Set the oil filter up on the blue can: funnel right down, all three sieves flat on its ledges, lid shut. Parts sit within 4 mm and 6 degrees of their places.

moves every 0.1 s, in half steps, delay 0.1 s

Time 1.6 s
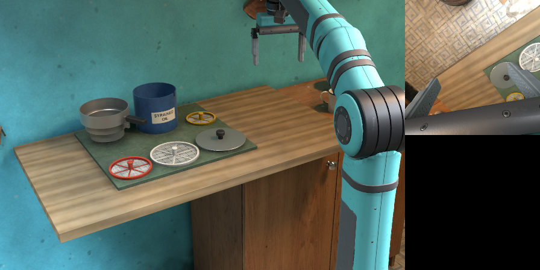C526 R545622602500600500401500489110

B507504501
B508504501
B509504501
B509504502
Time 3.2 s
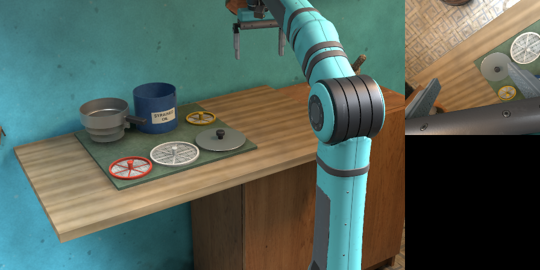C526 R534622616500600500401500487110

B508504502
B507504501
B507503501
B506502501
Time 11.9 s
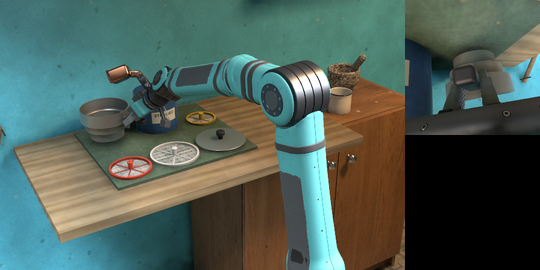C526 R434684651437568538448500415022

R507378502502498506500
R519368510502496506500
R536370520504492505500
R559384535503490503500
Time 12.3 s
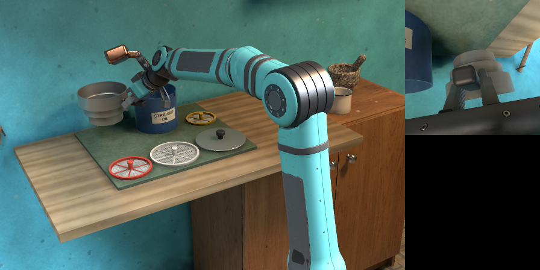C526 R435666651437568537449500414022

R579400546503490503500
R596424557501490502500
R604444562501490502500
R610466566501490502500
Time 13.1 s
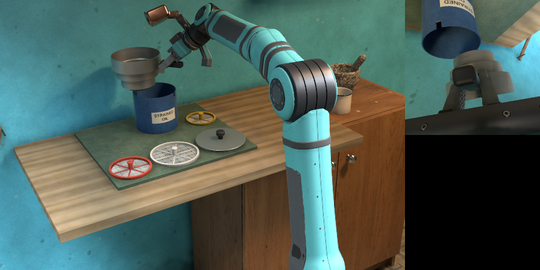C526 R465646670432567529461500408022

R550524528
R529516514501500502500
hold
hold
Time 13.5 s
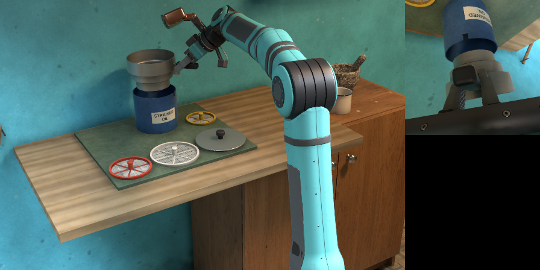C526 R475650676432568528463500407022

hold
R500508500
R500522500501498504500
R500540500
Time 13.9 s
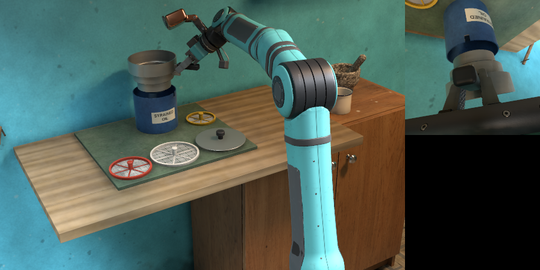C526 R476651676432568528463500407022

R500548500
R501546497
R501538497
R501532497
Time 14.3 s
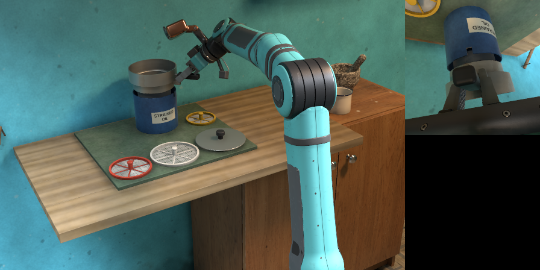C526 R475660676431567527464500407022

R501528497
R501528497
R501528497
R502524499
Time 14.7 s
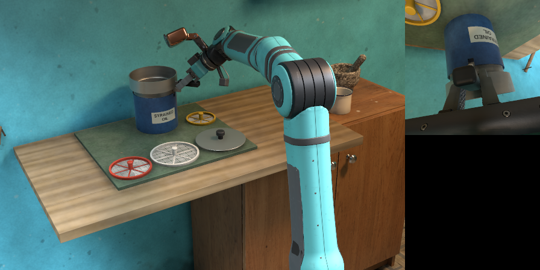C526 R475666676431567527464500407022

R502518499
R501510497
hold
hold
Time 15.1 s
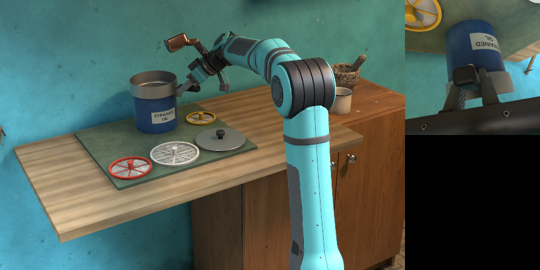C526 R475670676431567527464500407022

hold
R502496499500500500524
hold
hold
hold
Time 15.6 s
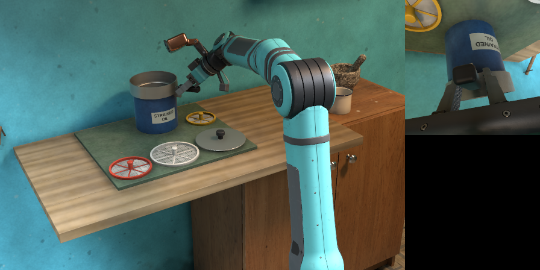C526 R475669676431567527464500407045

hold
hold
R501474497
R501446497499502498500
R504412500496508491500
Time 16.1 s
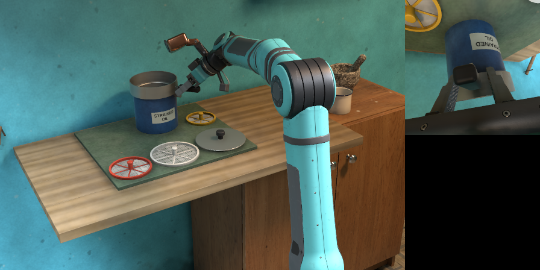C526 R475668676431567527464500407046

R509396505493516481500
R516402513488520475500
R522420523487522473500
R531458535486522475500
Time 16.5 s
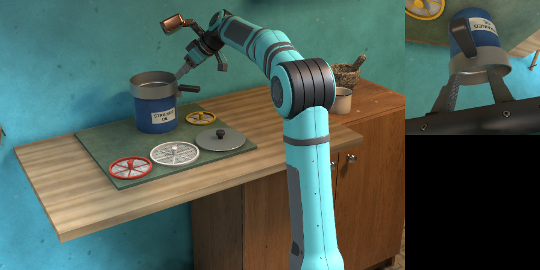C526 R477653677439574529457500410046

R536492542486522475503
R539526543483524474500
R538550541482526471500
R534564536480528471500
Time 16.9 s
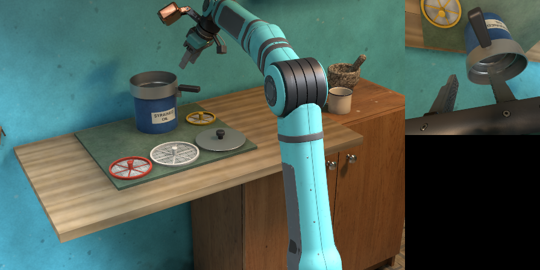C526 R483651685458586528444499417049

R531570531477528470500
R529574525476528471500
R528578521474528474500
R524582518473528474500
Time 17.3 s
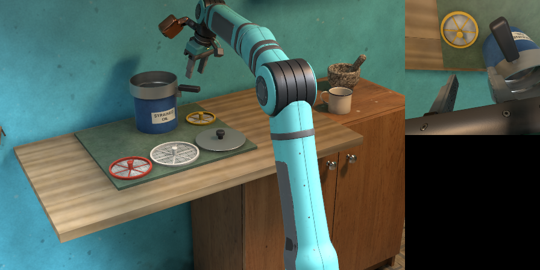C526 R488662690475594522432500427049

R523586515473526476500
R520586512474524478500
R516586507477522481500
R512572504481518486500
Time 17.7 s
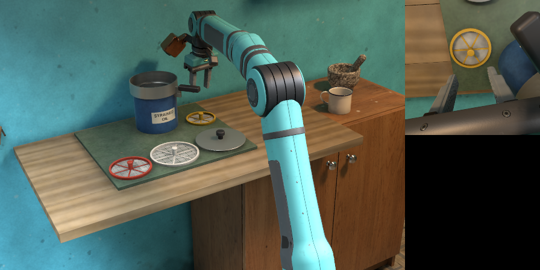C526 R491677693492599509421499439049

R506556500487512490500
R506534498
R503514497497502499500
hold
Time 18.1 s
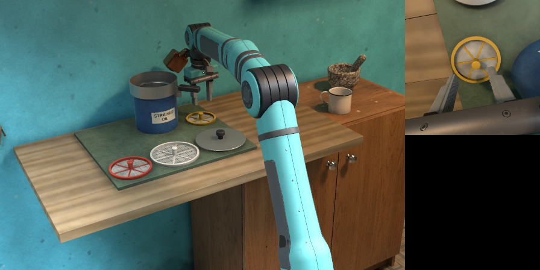C526 R493689694500600500416500446049

hold
R500498500500500500500
R502500499
R502514499
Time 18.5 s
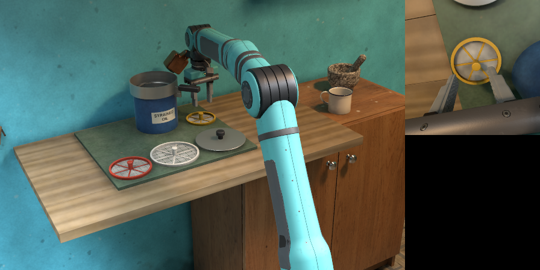C526 R493689694499600500416500446049

R502528499
R502540499
R501542497
R501534497
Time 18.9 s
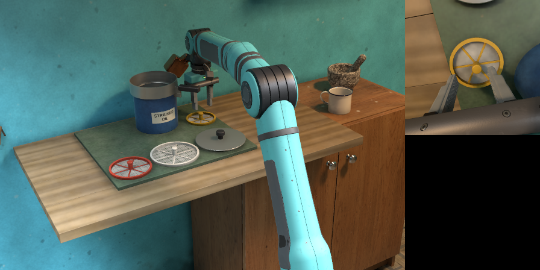C526 R493693694500600500416500446049

R501524497
R502512499
hold
R502500499
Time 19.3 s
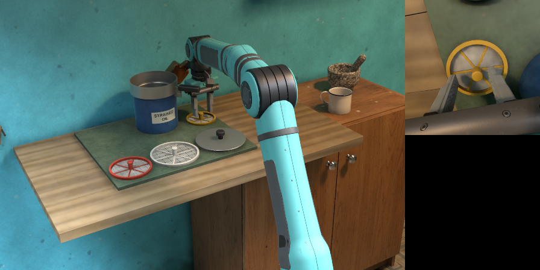C526 R493699694500600500416500446049

R501498497500500500494
hold
hold
hold
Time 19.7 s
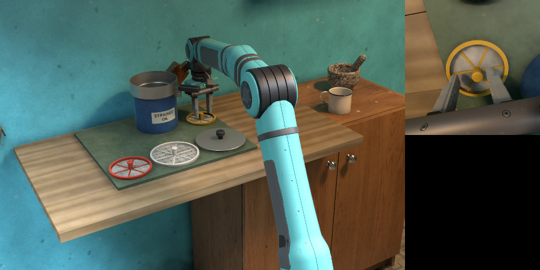C526 R493699694500600500416500446043

R502496499500500500460
R502496499500500500460
R502498499500500500478
hold
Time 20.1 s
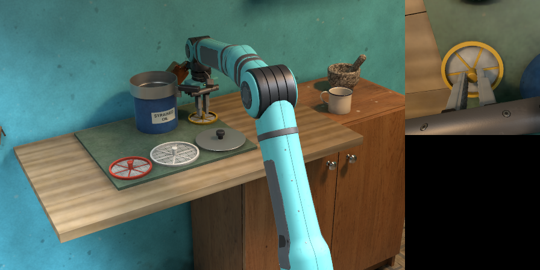C526 R493699694500600500416500446016

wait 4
R511474500500498500500
R520446503500494500500
R527408504500488500500
R525384503500484500500
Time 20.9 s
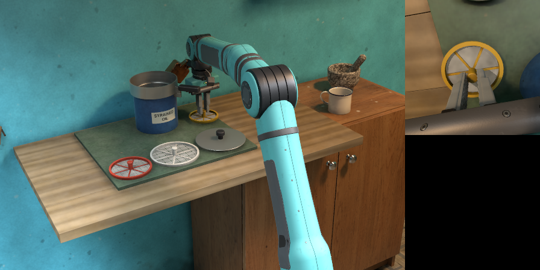C526 R494696694500600500417500445016

R515370500500480500500
R501364497500476500500
R483364494500472500500
R464368491500472500500
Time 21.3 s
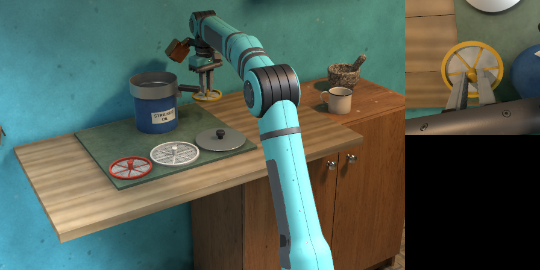C526 R497675695500600500423500436016

R445378485500470500500
R428388481500470500500
R409404478500470500500
R393424474500472500500
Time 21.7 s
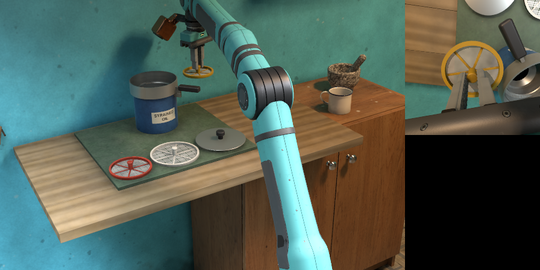C526 R487652693500600500438500422016

R381458472500474500500
R376486470498476501500
R386516472498478501500
R402532476498484501500
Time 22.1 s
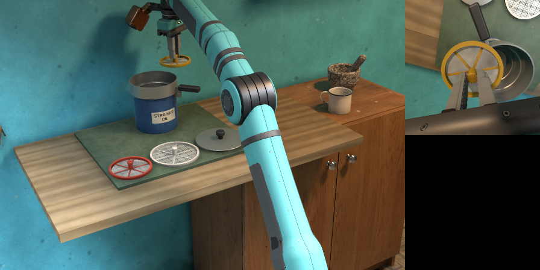C526 R469645689500600500449500414016

R428540481501488502500
R449534486501492502500
R472520490
hold
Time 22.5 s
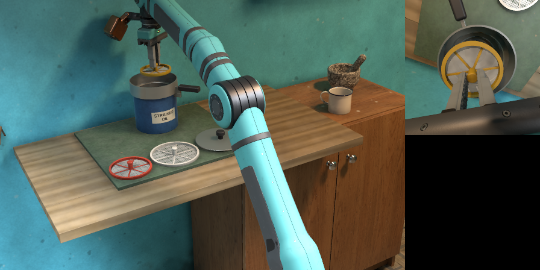C526 R454651685500600500457500410016

hold
hold
R504512499
R504528499
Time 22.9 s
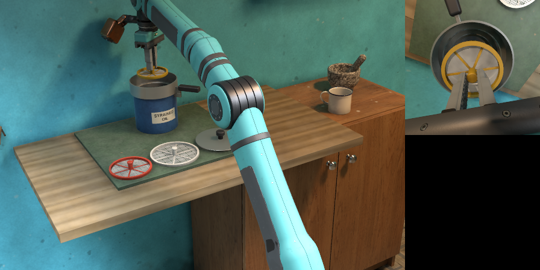C526 R453653685500600500457500410016

R504552499
R503566497
R503574497
R501570497
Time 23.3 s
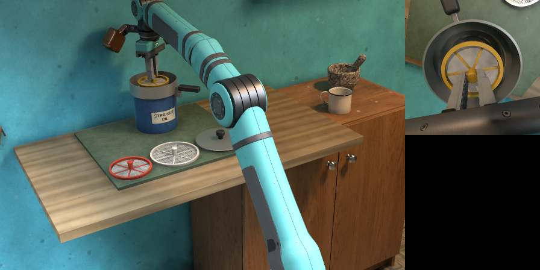C526 R453662685500600500457500410016

R502558499
R502546499
R504538499
R503532497
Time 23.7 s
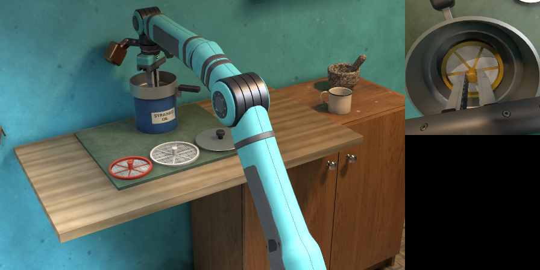C526 R453672685500600500457500410016

R503530497
R501530497
R502526499
R502522499
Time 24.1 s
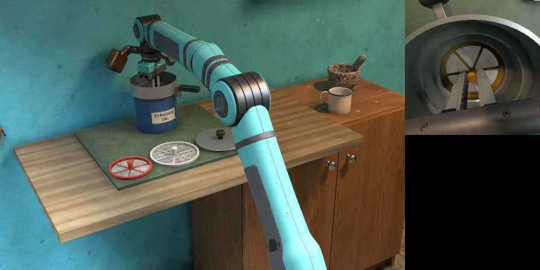C526 R453678685500600500457500410016

R502512499
hold
hold
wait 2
R503498497500500500528
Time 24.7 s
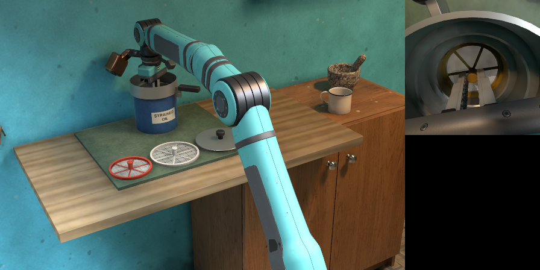C526 R453681685500600500457500410016

hold
hold
R502496499
hold
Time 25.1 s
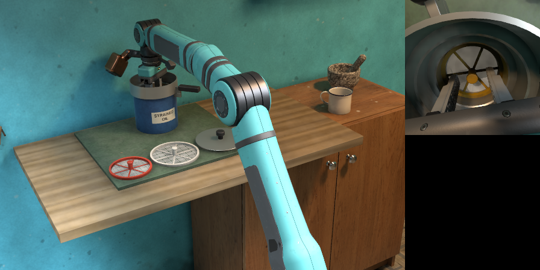C526 R453681685500600500457500410044

hold
hold
R503474497
R503448497
R502414493501502504500
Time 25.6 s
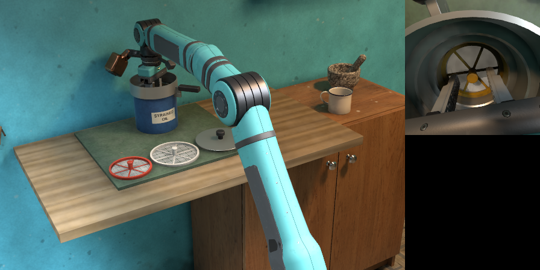C526 R453680685500600500457500410044

R500394489505504507500
R498388473506506509500
R497396454506508510500
R493418428507510512500
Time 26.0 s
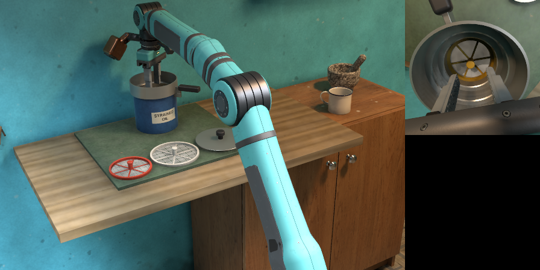C526 R453665683497600501456500410044

R490444405508510514500
R488474389509512516500
R487498380509512518500
R489520380512514519500
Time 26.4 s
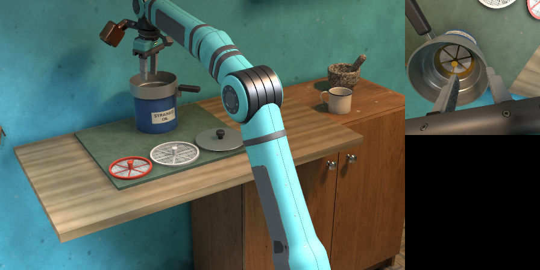C526 R450654666488599507449500414044

R487534380512514519500
R488544384512514519500
R488552389512514519500
R489556390514514518500
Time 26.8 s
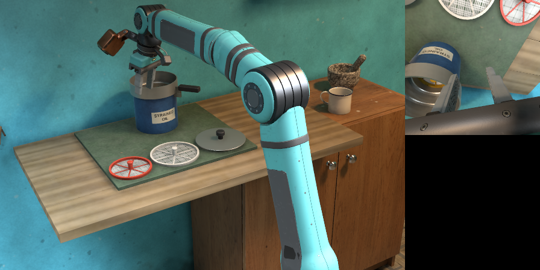C526 R448660646478596515442500418044

R489560392514514518500
R488562395513512516500
R489566397512512515500
R489570401511510513500
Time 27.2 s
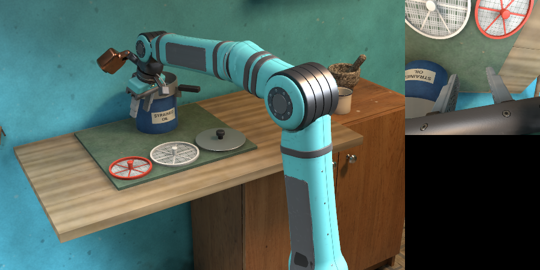C526 R446670630471593524436500423044

R490572405511510513500
R490568416509508512500
R492562430506506509500
R491552450504504505500
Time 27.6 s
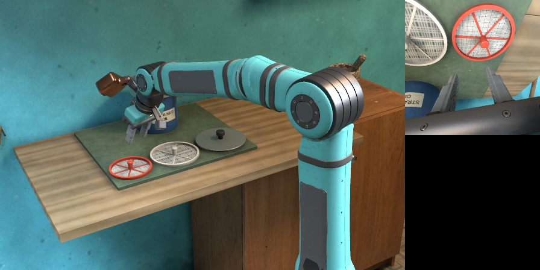C526 R444683614466588532432500427044

R491540467503504503500
R495524483
R498510490501500502500
R500500496
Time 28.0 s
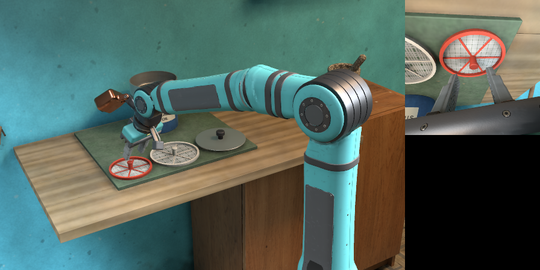C526 R442691607465587535430501429044

hold
hold
R496510506
R489524511
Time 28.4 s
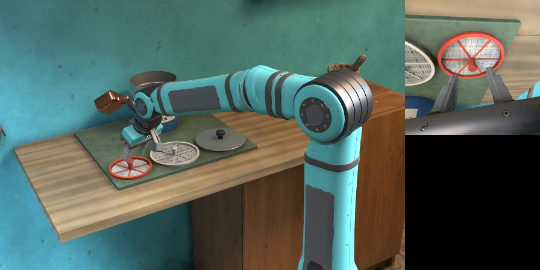C526 R442691607464587535430500428044

R486536514
R486536514
R489530511
R492522507
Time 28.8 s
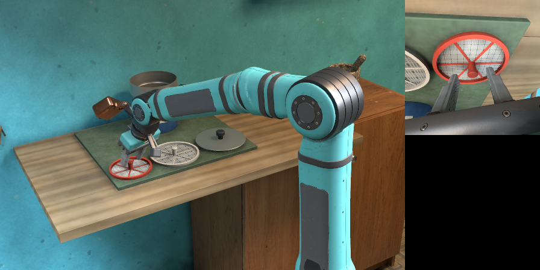C526 R439697609464587535430500428044

R495510504
hold
hold
R502498499500502500482
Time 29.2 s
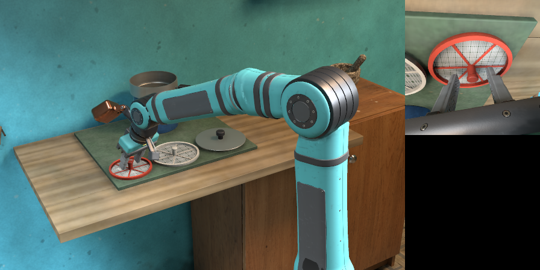C526 R438700610464587535430500428044

hold
hold
hold
R503496497500500500474
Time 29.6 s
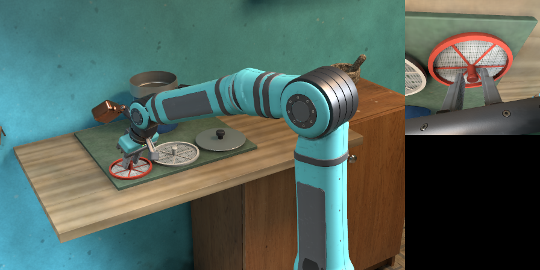C526 R438700610465587535430500429026

hold
hold
R502498499
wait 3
R502472506
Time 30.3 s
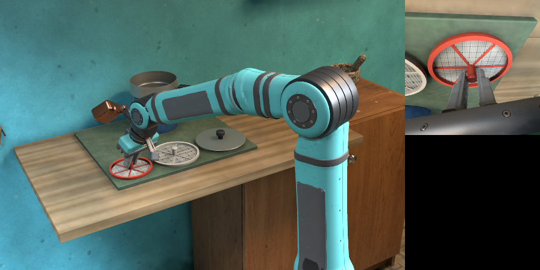C526 R438700610465587535430500429016

R505446513
R509414533501504502500
R513396549501506502500
R516386567501508502500
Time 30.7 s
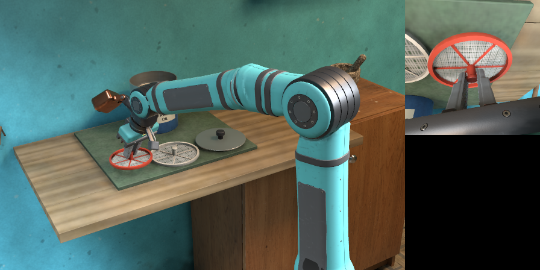C526 R439688615465587536428500430016

R518386577500508500500
R519390585500510500500
R518396590500510500500
R521400595502510499500
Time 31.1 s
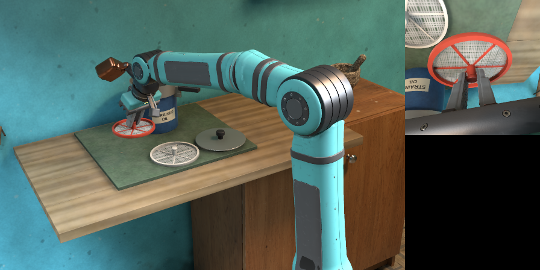C526 R442669629467587537425499434016

R522406599502510499500
R522412605502510499500
R524420609503510501500
R524430615503510501500
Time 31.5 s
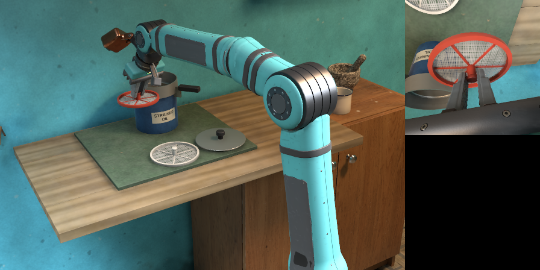C526 R445656645469587539422500438016

R526442621500510500500
R526460625500510500500
R527480627500510500500
R525502617503508501500
